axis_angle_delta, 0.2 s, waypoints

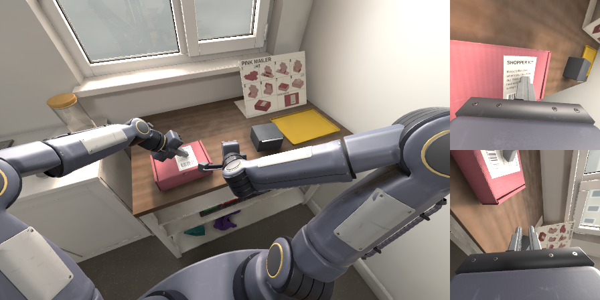R 443 -159 906, 86 -13 -50, 49 -8 87, 14. L 532 -12 844, 18 -56 -81, 8 -81 58, 0. Base. Head -18 47. Camera 47 -25 1357, 65 -21 -73, -31 -95 0

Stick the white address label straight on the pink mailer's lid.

right position: 0.1 0.0 0.0; rotation: -0.43 -0.22 0.88 0.1
left position: -0.2 0.0 0.6; rotation: 0.61 0.78 -0.11 0.6
base: 0.0 0.0 0.0
head: 0.2 0.0
